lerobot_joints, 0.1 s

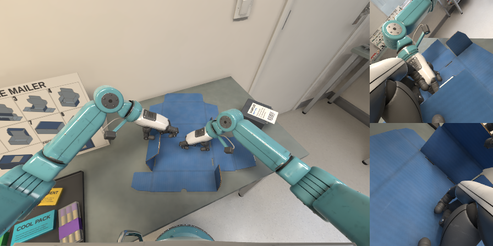R joints 39 19 -47 84 62 -68 -48, 452 -41 -1, 1 0 -100, 9 100 0, 30, tips 16 16 107, 16 78 107, 6 44 74. L joints 40 28 -37 103 72 -80 -42, 435 80 114, 1 -9 -100, -6 99 -9, 30, tips 16 -16 107, 16 -78 107, 6 -44 75. Torso joints 313. Base. Head 0 52. Camera 138 0 582, 62 0 -79, 0 -100 0
{"right_j1.pos": 39.1, "right_j2.pos": 18.8, "right_j3.pos": -47.1, "right_j4.pos": 83.8, "right_j5.pos": 61.8, "right_j6.pos": -67.7, "right_j7.pos": -48.4, "right_grip.pos": 31, "right_thumb_x.pos": 15.9, "right_thumb_y.pos": 16.3, "right_thumb_z.pos": 106.8, "right_index_x.pos": 15.9, "right_index_y.pos": 78.3, "right_index_z.pos": 107.4, "right_middle_x.pos": 6.0, "right_middle_y.pos": 43.6, "right_middle_z.pos": 74.4, "left_j1.pos": 40.1, "left_j2.pos": 27.7, "left_j3.pos": -36.6, "left_j4.pos": 103.0, "left_j5.pos": 72.1, "left_j6.pos": -80.2, "left_j7.pos": -41.7, "left_grip.pos": 31, "left_thumb_x.pos": 16.1, "left_thumb_y.pos": -16.2, "left_thumb_z.pos": 106.8, "left_index_x.pos": 16.0, "left_index_y.pos": -78.0, "left_index_z.pos": 107.5, "left_middle_x.pos": 6.0, "left_middle_y.pos": -44.0, "left_middle_z.pos": 74.5, "t1.pos": 312.9, "forward.pos": 0.0, "left.pos": 0.0, "turn_left.pos": 0.0, "pan.pos": 0.0, "tilt.pos": 52.0}

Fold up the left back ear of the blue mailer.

{"right_j1.pos": 38.7, "right_j2.pos": 18.1, "right_j3.pos": -47.3, "right_j4.pos": 80.9, "right_j5.pos": 62.5, "right_j6.pos": -66.4, "right_j7.pos": -50.9, "right_grip.pos": 32, "right_thumb_x.pos": 12.8, "right_thumb_y.pos": 15.9, "right_thumb_z.pos": 107.9, "right_index_x.pos": 14.9, "right_index_y.pos": 79.6, "right_index_z.pos": 108.9, "right_middle_x.pos": 6.0, "right_middle_y.pos": 43.6, "right_middle_z.pos": 74.1, "left_j1.pos": 39.4, "left_j2.pos": 29.0, "left_j3.pos": -35.8, "left_j4.pos": 105.5, "left_j5.pos": 72.9, "left_j6.pos": -80.7, "left_j7.pos": -40.6, "left_grip.pos": 30, "left_thumb_x.pos": 15.9, "left_thumb_y.pos": -15.8, "left_thumb_z.pos": 106.9, "left_index_x.pos": 16.0, "left_index_y.pos": -78.1, "left_index_z.pos": 107.4, "left_middle_x.pos": 6.1, "left_middle_y.pos": -43.6, "left_middle_z.pos": 74.2, "t1.pos": 312.0, "forward.pos": -0.1, "left.pos": -0.1, "turn_left.pos": 0.0, "pan.pos": 0.0, "tilt.pos": 52.0}
